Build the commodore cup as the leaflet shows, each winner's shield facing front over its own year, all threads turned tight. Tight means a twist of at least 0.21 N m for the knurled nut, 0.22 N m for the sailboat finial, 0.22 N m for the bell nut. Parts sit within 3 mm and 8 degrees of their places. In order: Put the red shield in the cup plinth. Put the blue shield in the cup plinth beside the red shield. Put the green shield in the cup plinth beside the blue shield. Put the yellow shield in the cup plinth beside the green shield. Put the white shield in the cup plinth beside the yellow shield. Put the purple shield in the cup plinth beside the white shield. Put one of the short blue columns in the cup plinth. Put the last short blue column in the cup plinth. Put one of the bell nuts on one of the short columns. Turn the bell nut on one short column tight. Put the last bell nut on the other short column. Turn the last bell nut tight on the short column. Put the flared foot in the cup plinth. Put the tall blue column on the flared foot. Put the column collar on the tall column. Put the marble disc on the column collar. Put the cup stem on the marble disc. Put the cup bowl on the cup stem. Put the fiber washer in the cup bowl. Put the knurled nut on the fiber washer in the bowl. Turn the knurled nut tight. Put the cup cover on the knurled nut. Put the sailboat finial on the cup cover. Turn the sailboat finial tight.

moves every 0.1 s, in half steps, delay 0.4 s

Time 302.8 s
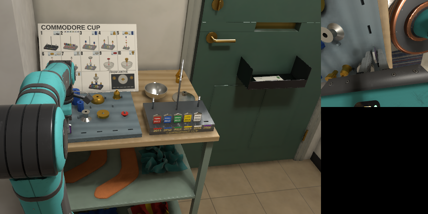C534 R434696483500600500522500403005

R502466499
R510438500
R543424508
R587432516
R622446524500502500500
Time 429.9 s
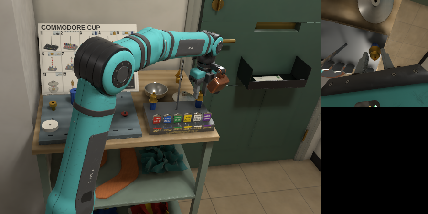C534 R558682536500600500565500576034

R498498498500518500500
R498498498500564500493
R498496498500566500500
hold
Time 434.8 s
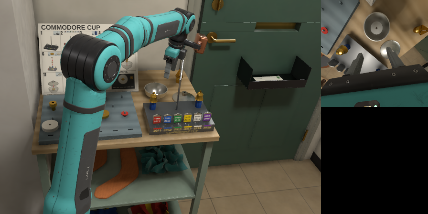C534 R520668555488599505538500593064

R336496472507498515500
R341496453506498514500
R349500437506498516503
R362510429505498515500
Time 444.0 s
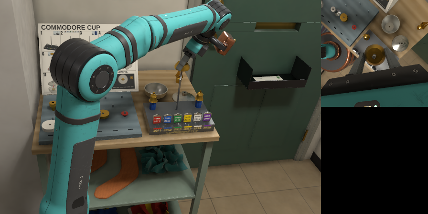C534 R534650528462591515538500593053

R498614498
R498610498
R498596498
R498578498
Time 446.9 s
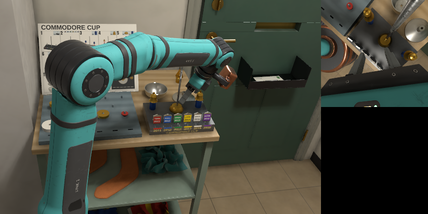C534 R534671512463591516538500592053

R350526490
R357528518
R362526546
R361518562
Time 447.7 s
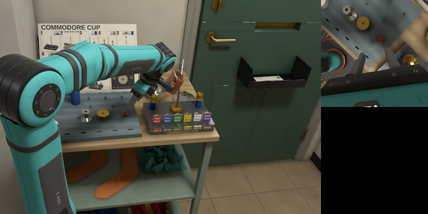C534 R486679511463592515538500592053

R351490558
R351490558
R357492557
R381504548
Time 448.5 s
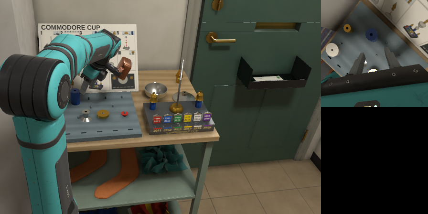C534 R439679531463592515538500592053

hold
hold
hold
hold
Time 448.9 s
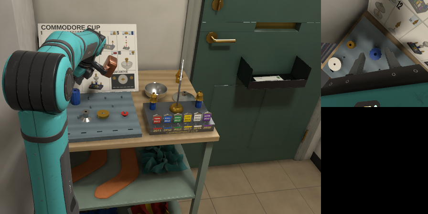C534 R430681535463592515538500592053

R502498498
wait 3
R502508498
R502518496
R502536496
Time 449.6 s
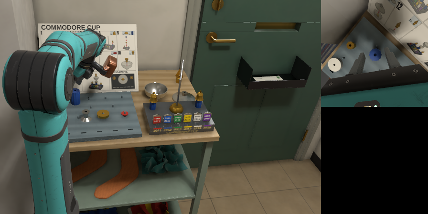C534 R430681535463591515538500592053

R502544496
R502538496
R502522498
R500508498
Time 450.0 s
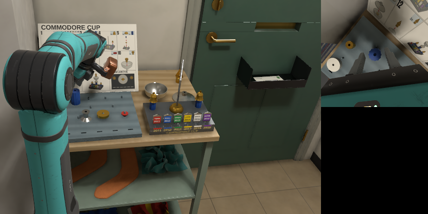C534 R430684534463591515538500592053

hold
hold
R500498498500500500460
R500496498500500500460
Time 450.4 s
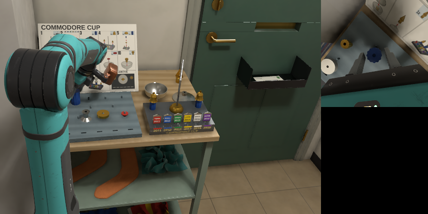C534 R431689534463591515538500592053

R500496498500500500460
R500498498502500500490
R500498498502500500490
R500498498500500500490
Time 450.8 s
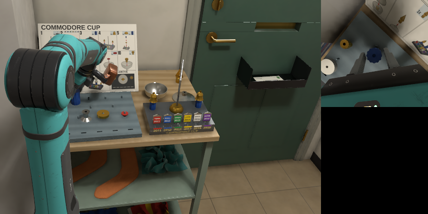C534 R431689534463591515538500592036

hold
hold
hold
hold
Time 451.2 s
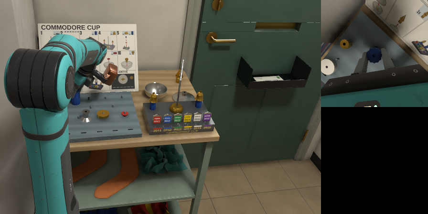C534 R431689534463591516538500592036

hold
R502470498
R510442498
R538406496
R568384493
R594372492
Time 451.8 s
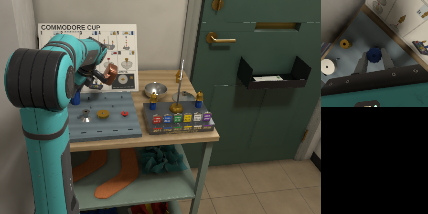C534 R431689534463591515538500592036

R606368492
R610368492
R610368492
R610368490
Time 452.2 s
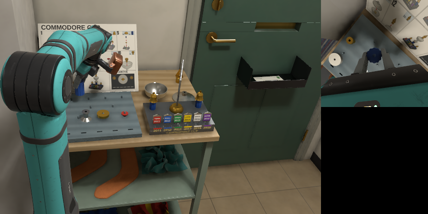C534 R439672534462591516538500592036

R610370490
R610370490
R612374492
R618388492
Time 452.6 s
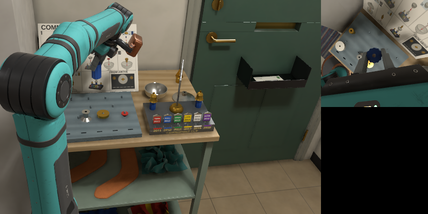C534 R458650533462591516538500592036

R628406490
R640434490
R652458489
R660480489
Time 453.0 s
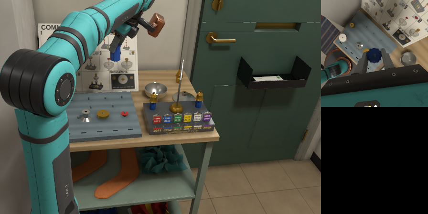C534 R476630531463591516538500592036

R667492488
R669498488
R665502487
R638512489
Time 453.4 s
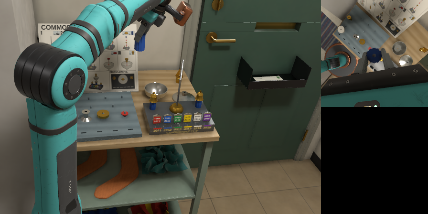C534 R500621530462591516538500592036

R602520491
R558518494
R526510497
hold
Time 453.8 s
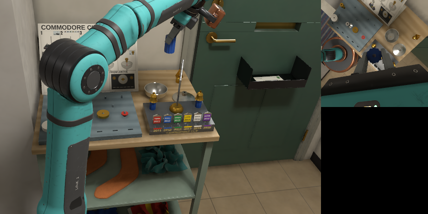C534 R527621528462591516538500592036

hold
hold
hold
hold
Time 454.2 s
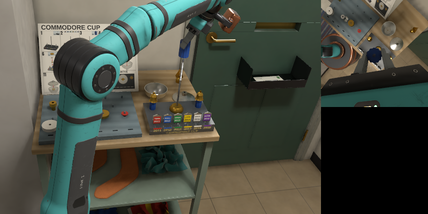C534 R535624527462591515538500592036

hold
R496498498
hold
hold
R496496496
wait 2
R498502500
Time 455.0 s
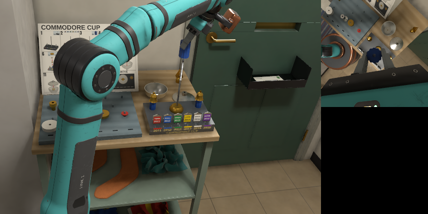C534 R535624528463591515538500592036

R498510500
R498516500
R498516500
R498516498
R498514498
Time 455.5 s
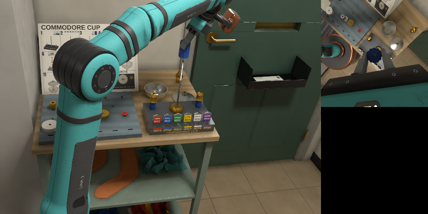C534 R535624527463591515538500592036

R498510498
hold
hold
hold
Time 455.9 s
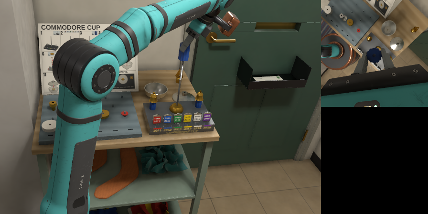C534 R535628528463591515538500592036

hold
R498532498
R498568498
R498598498
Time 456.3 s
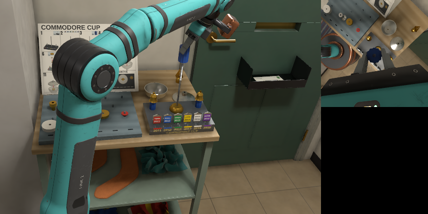C534 R535629528463591515538500592036

R498606498
R498606498
R498606498
R498608498
R498608498
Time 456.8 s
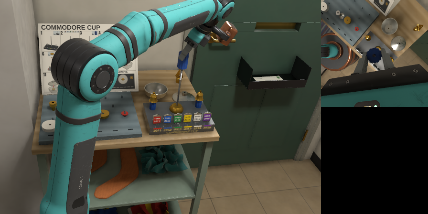C534 R535640528462591515538500592036

R498606498
R498600498
R498584498
R498566498
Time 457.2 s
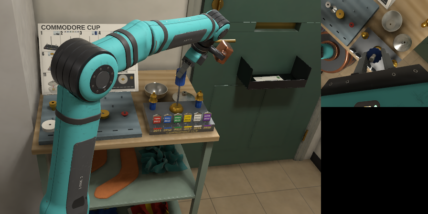C534 R535658528462591515538500592036

R498544498
R498526498
hold
hold
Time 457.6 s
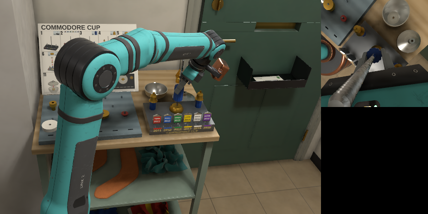C534 R535675528462591515538500592036

hold
R498500498500500500515
hold
hold
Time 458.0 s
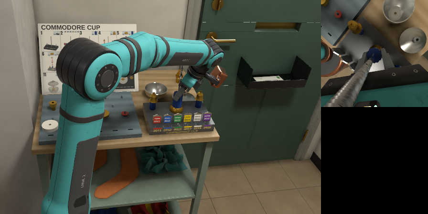C534 R535680528463591515538500592036

hold
R500480498
R506454496
R526438489
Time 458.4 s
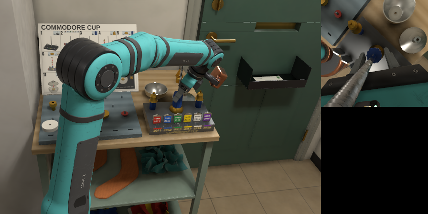C534 R535680528462591515538500592051

R557442478
R567460463
R554474444
R511482420500502500504
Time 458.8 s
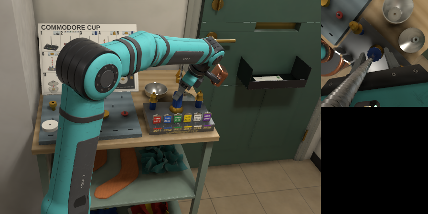C534 R536675527463591515538500592051

R460488400
R411492397
R380494409500502498500
R359496433500502498505
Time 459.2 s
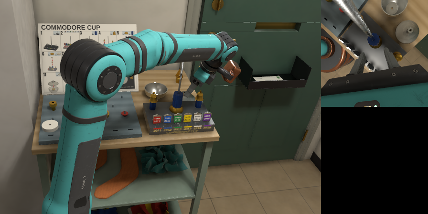C534 R545670520462591516538500592055

R345498456500502500500
R336498481500502500500
R338498505
R344498531500504500500
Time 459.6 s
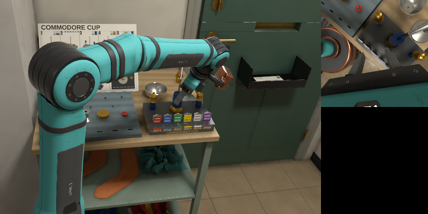C534 R528669505463591517540499592060

R354502558
R360514568500504502500
R364534561
R368560541
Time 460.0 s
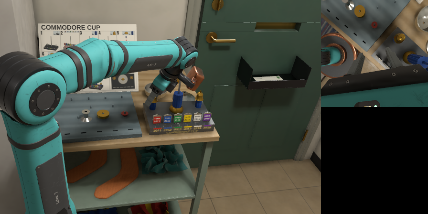C534 R502669504464592517541499591060

R370582516502502502500
R384594498
R406592493502504502500
R438572493
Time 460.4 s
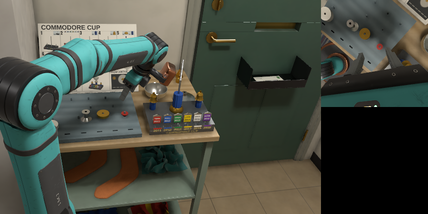C534 R480674514464592517543500591060

R466542497
hold
hold
hold
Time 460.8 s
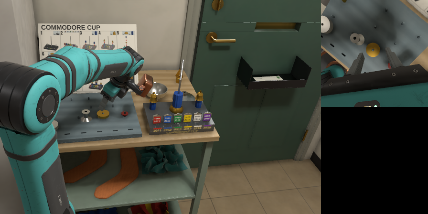C534 R463689513464591518544500590060

hold
hold
hold
R502500500
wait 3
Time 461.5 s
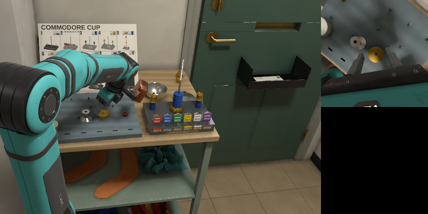C534 R461691513463591518544500590060

hold
R502516498
R502530496
R502534496
hold
R500508498
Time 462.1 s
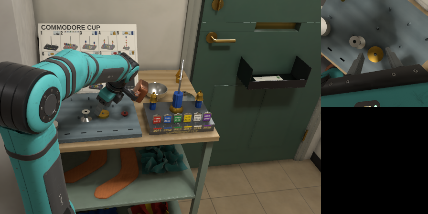C534 R462692514463591518544500590060

hold
hold
R500498498500500500460
R500496498500500500460
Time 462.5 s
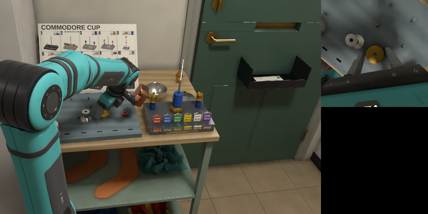C534 R462696513463591518544500590060

R500496498500500500460
R500498498500500500490
R500498498500500500490
R500498498500500500490
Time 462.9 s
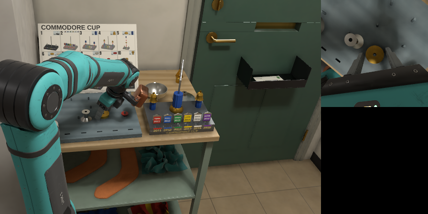C534 R462697513463591518544500590047

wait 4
R500466500
R504434500
R522398503
R544382506500502500500
R565374511
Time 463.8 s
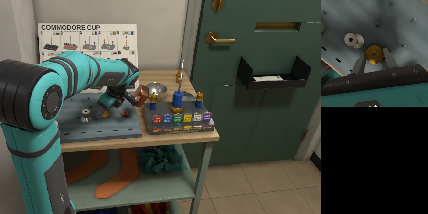C534 R462696513463591518544500590047

R577370515500504500500
R581368514500504500500
R583368514500504500500
R583368515500504500500
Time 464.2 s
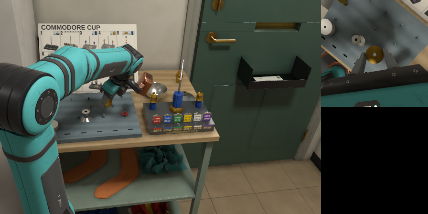C534 R468678514464591519545500589047

R583370515500504500500
R583372516500506500500
R587380515
R598398518500504500500
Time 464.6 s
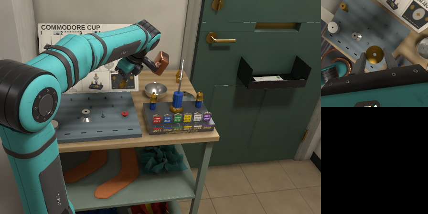C534 R480660517464591519547500588047

R608420520500504500500
R625448524500504500500
R635470526500506500500
R644486526
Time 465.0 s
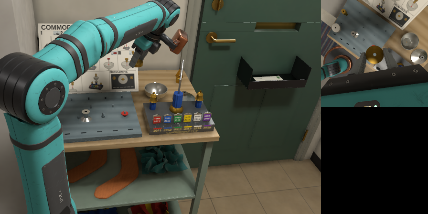C534 R496637520465591521550500587047

R640498526500504500500
R618510521500504500500
R587520515
R547518508
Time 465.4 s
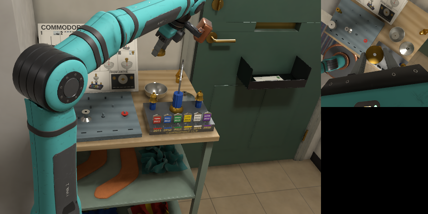C534 R517630524465591521552500586047

hold
hold
hold
hold
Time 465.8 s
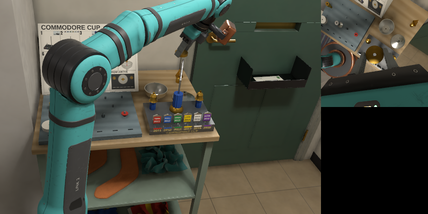C534 R534633527465591522553500585047

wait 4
R496504499
R496510501
R496516501
R496516501
R498516498
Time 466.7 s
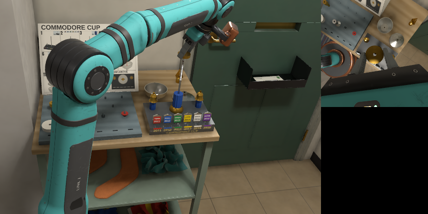C534 R535633528465591522553500585047

R497516496
hold
R498504498
hold
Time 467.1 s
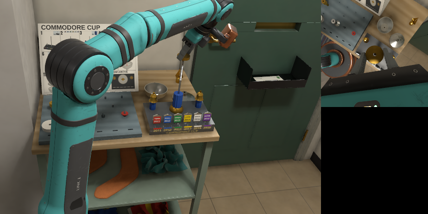C534 R535636528465591522553500585047

hold
R498536498
R498574498
R498608498
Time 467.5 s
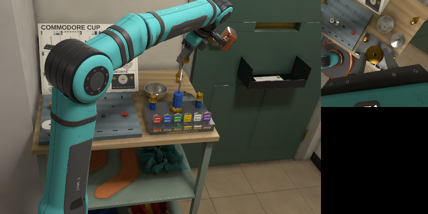C534 R535638528465591522553500585047

R498616498
R497616496
R497610496
R497596496
R498578498
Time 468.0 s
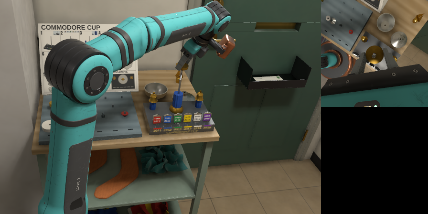C534 R535650528465591522553500585047

R498552498
R498528498
R498512498
hold
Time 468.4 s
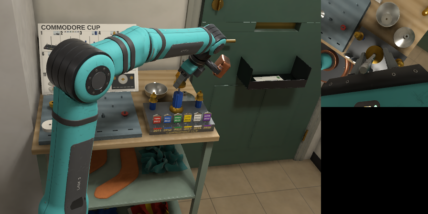C534 R535669528465591522553500585047

hold
hold
R498498498500500500515
hold
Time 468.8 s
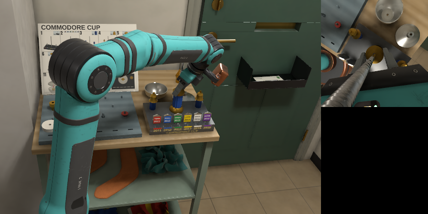C534 R535674528465591522553500585047

hold
hold
R507486493
R524466486
R547454473
